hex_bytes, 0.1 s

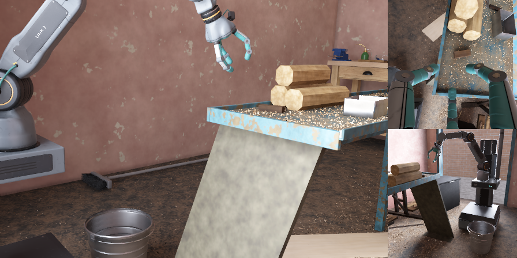R 130 37 1262, 50 83 25, 40 4 -92, 61, tips 0 -39 147, 33 19 146, -33 19 146. Camera 970, 1 20 98, 100 -3 0

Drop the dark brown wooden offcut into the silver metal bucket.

89281F8BA7527FA848920800800800800800800800800800
